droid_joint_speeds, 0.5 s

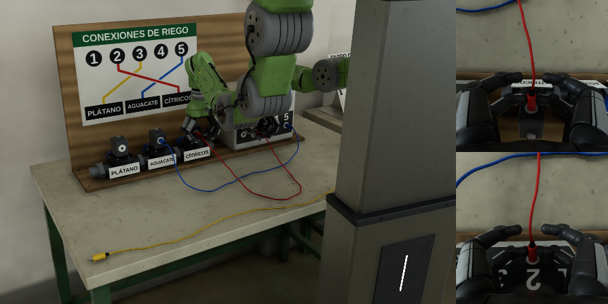R joints -17 40 19 29 146 107 62, 631 -32 64, -1 0 -100, -18 98 0, 27, tips 18 -21 130, 18 21 131, -18 13 126, -18 -12 126. L joints 1 18 30 58 51 -135 -31, 588 207 104, 0 0 -100, -16 99 0, 27, tips 18 22 130, 18 -21 131, -18 -13 126, -18 13 126. Torso joints 745. Base. Camera -800 646 704, 85 -33 -40, -36 -93 1

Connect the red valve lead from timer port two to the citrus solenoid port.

[0.00, -0.02, 0.03, 0.01, -0.02, 0.03, -0.02, 0.78, 0.000, 0.000, 0.000, 0.000, 0.000, 0.000, 0.000, 0.017, 0.011, 0.000, -0.018, 0.011, 0.00, 0.00, 0.03, -0.01, 0.02, -0.03, 0.02, 0.78, 0.000, 0.000, 0.000, 0.000, 0.000, 0.000, 0.000, -0.017, 0.010, 0.000, 0.016, 0.010, 0.000, 0.000, 0.000, 0.000]
